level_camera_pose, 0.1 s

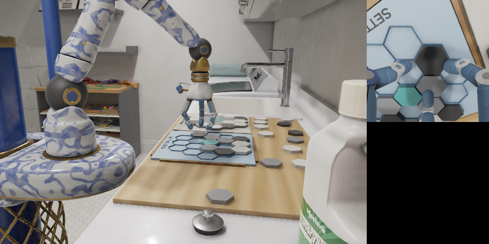R 57 262 1018, 1 100 0, 94 -1 34, 51, tips 0 -33 147, 29 17 146, -29 17 146. Base. Camera 328, 0 24 97, 100 0 0
R514565504501600500594499534051t500500500i500500500m500500500 B500500500

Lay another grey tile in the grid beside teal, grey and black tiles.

R515563495501600500594499534050t500499500
